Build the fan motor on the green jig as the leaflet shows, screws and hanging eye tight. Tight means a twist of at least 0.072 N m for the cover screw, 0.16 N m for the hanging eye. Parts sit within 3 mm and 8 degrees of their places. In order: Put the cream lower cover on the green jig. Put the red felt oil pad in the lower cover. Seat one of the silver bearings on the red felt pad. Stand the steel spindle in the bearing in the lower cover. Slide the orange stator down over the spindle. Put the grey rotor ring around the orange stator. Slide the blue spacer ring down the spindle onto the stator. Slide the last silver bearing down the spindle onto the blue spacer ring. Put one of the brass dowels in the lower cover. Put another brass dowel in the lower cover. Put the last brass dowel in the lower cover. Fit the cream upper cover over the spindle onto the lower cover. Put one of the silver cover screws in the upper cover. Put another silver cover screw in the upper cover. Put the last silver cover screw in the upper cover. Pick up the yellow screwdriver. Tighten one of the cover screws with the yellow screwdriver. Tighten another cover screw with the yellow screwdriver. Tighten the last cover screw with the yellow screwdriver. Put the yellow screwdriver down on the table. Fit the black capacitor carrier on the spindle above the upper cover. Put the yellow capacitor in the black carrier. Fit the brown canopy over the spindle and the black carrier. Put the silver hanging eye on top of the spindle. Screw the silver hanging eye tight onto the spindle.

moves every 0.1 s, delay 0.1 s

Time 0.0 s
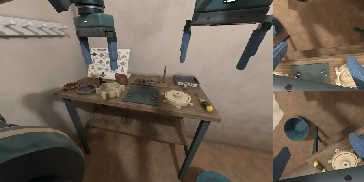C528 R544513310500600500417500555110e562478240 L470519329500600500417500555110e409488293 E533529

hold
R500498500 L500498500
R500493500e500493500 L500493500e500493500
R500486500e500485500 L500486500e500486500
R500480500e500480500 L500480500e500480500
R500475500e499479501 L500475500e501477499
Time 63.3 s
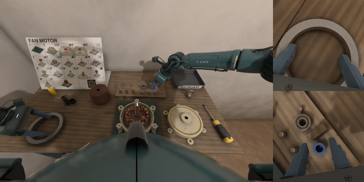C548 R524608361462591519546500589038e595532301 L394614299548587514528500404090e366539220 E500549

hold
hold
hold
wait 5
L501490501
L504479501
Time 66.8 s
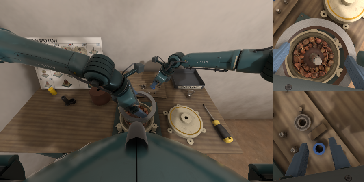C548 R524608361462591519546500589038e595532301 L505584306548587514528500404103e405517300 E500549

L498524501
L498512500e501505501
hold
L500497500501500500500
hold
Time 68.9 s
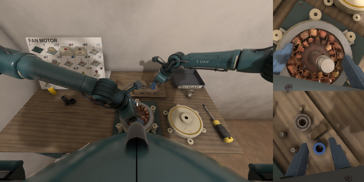C548 R524608361462591519546500589038e595532301 L504600305548586514528500404088e406527302 E500549

L499498500
L500494499
L500492500
L500492500
L500494500
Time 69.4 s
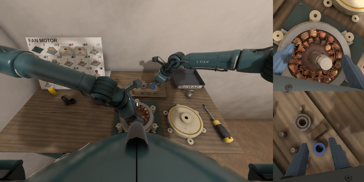C548 R524608361462591519546500589038e595532301 L504597305548586514528500404088e406525302 E500549

hold
hold
hold
R500504499
R501508498
R501511498
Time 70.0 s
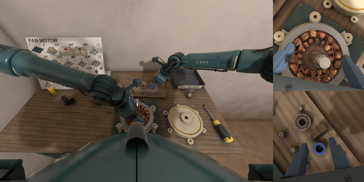C548 R524609361462591519546500589038e595533301 L504596305548586514528500404088e406524302 E500549

R500510499
R500506499
hold
R500500500
hold
R500500500500500500462
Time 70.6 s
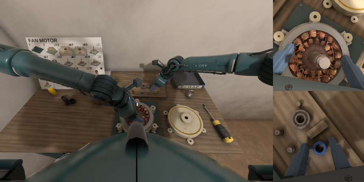C548 R524612360462591519546500589038e595534301 L504596305548586514528500404088e406525302 E500549

hold
hold
hold
hold
hold
R500498500 L500498500
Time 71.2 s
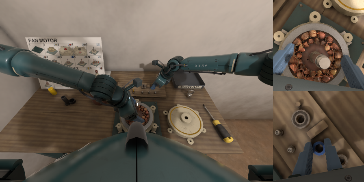C548 R524612360462591519546500589022e595534301 L504596305548586514528500404088e406524302 E500549

R499489500 L500489500e500489498
R498478497e503485498 L500476500e498481496
R493464487e507475495 L501458500e496472492
R488456475e509469492 L499446500e492468487
R482457463 L492447499e485471482
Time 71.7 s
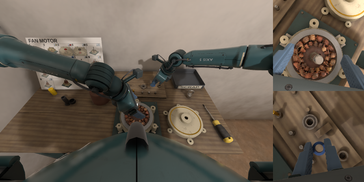C548 R522598355462590519546500589022e598525299 L504581305548587515528501404088e404514298 E500549

R478461455 L483456499
R477464452500500500500 L466478500
R476465452 L450499500499500499500
R475465451 L440513500
R475465451 L438519500e450528446
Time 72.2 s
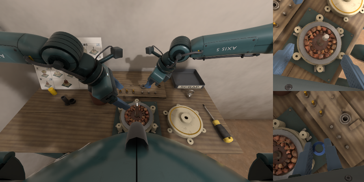C548 R511581332462591520546500589022e599513295 L487570305548586515529500404088e389513286 E500549

R476465452500499501500 L438520500e459527442
R478468454e488470493 L438519500500501500500e466528437
R481481460e486476496 L437520499
R484497469e486487502 L437520500
R491512482 L440519501
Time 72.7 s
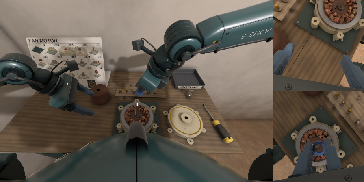C548 R500568308462590520545499589022e593498293 L451582306549586515528501404088e367531249 E500549

R496519492 L443517501
R499515497 L455514500500500500500
L469510500
L485505501
hold
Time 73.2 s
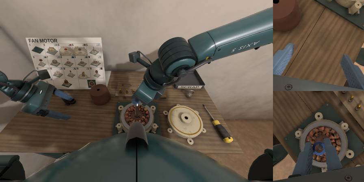C548 R499573305462590519545500589022e591499295 L430588307549586515528500404088e365536233 E500549

hold
hold
R500504501
R500509501
R499513501 L500500500
